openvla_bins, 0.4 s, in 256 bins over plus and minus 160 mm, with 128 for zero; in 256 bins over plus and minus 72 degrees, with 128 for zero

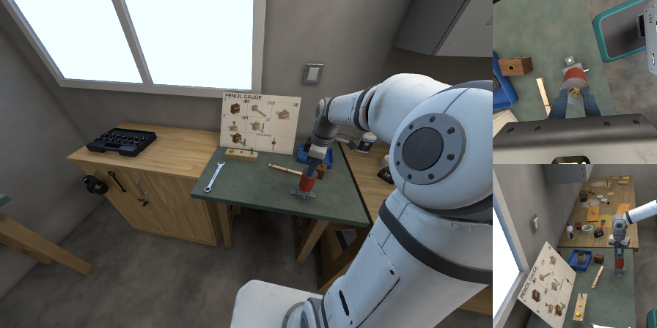R 240 21 609, 0 76 65, -46 58 -67, 26. Camera 558, 0 -76 -65

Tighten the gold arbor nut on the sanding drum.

128 129 128 128 128 128 0
